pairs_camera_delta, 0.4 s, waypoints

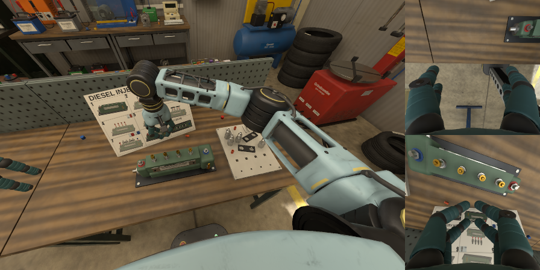R -153 -13 514, -5 55 83, -87 38 -31, 7, tips 18 -12 131, 19 11 131, -19 12 131, -19 -12 131. L -444 106 285, 0 62 78, 98 -17 14, 112, tips 19 66 131, 19 -66 131, -19 -66 131, -19 66 131. Base. Head -13 52. Camera 596, 0 -62 -78

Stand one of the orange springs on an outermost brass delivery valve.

R: position x=+30 y=-35 z=+61 rotation rx=+13.8 ry=-28.5 rz=-14.6 grip=+8 thumb thumb_x=+0 thumb_y=-3 thumb_z=+0 index index_x=+0 index_y=+4 index_z=+0 middle middle_x=+0 middle_y=+4 middle_z=+0 ring ring_x=+0 ring_y=-4 ring_z=+0 | L: position x=+1 y=+0 z=+0 rotation rx=+0.0 ry=-0.1 rz=+0.1 | base forward=+0 left=+0 turn_left=+0.0
